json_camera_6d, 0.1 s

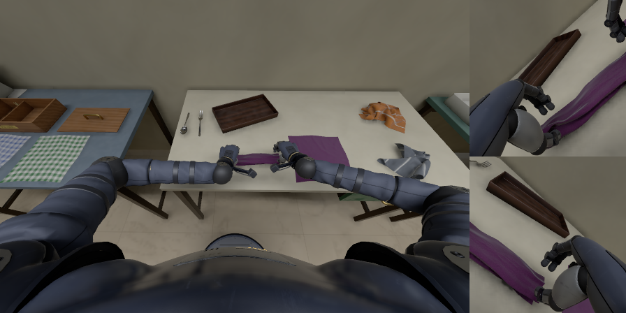R 205 -6 740, -4 28 96, -14 -95 27, 32, tips 15 23 124, 24 71 125, 6 71 125, -10 40 66, -22 39 60. L -2 11 727, 5 28 96, -16 95 -26, 32, tips 15 -23 124, 24 -71 125, 6 -71 125, -10 -40 66, -21 -39 60. Base. Head 0 57. Camera 1523, 0 -54 -84
{"right": {"position": [0.205, -0.006, 0.740], "rotation": [-0.989, 0.127, -0.079, -0.144, -0.953, 0.267], "gripper": 0.032, "thumb": [0.015, 0.023, 0.124], "index": [0.024, 0.071, 0.125], "middle": [0.006, 0.071, 0.125], "ring": [-0.010, 0.040, 0.066], "little": [-0.022, 0.039, 0.060]}, "left": {"position": [-0.002, 0.011, 0.727], "rotation": [0.986, 0.137, -0.093, -0.157, 0.952, -0.264], "gripper": 0.032, "thumb": [0.015, -0.023, 0.124], "index": [0.024, -0.071, 0.125], "middle": [0.006, -0.071, 0.125], "ring": [-0.010, -0.040, 0.066], "little": [-0.021, -0.039, 0.060]}, "base": [0.000, 0.000, 0.000], "head": [0.000, 1.001]}

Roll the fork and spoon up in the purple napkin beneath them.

{"right": {"position": [0.204, -0.010, 0.739], "rotation": [-0.987, 0.137, -0.082, -0.158, -0.908, 0.388], "gripper": 0.036, "thumb": [0.015, 0.021, 0.124], "index": [0.024, 0.073, 0.125], "middle": [0.006, 0.072, 0.125], "ring": [-0.010, 0.040, 0.066], "little": [-0.021, 0.039, 0.060]}, "left": {"position": [-0.002, 0.005, 0.727], "rotation": [0.985, 0.146, -0.094, -0.171, 0.906, -0.386], "gripper": 0.036, "thumb": [0.015, -0.021, 0.124], "index": [0.024, -0.073, 0.125], "middle": [0.006, -0.072, 0.125], "ring": [-0.010, -0.040, 0.066], "little": [-0.021, -0.039, 0.060]}, "base": [0.000, 0.000, -0.001], "head": [0.000, 1.000]}
